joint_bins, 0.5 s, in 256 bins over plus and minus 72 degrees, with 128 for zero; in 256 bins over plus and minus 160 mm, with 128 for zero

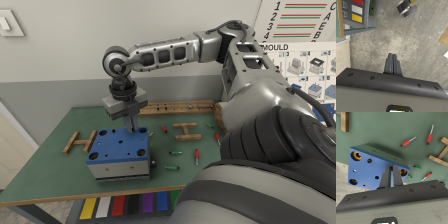R joints 119 63 -116 119 -79 84 66, 378 -266 139, 0 0 -100, -24 -97 0, 9. L joints 105 67 -81 124 108 -105 105, 336 260 222, 1 0 -100, -71 70 -1, 0. Torso joints 396. Base. Head -54 36. Camera 91 -71 444, 47 -65 -59, -81 -59 0

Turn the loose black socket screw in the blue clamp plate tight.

131 127 125 128 129 126 217 0 128 128 128 128 128 128 128 12 128 128 128 128 128 128
